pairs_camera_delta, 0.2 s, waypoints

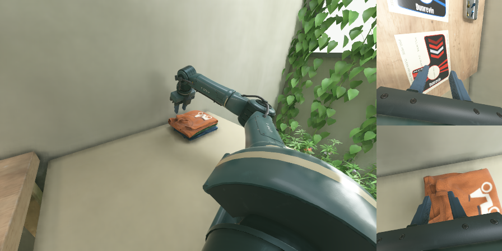R -41 -84 739, -17 55 81, 80 -41 45, 37. L -484 221 42, -40 47 79, -21 -88 42, 44. Base. Head -56 28. Camera 407, 0 -88 -47

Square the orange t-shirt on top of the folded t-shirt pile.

R: position x=-3 y=+3 z=+11 rotation rx=-1.8 ry=+0.9 rz=+0.5 | L: position x=+0 y=+0 z=+0 | head pan=+0.1 tilt=+0.0
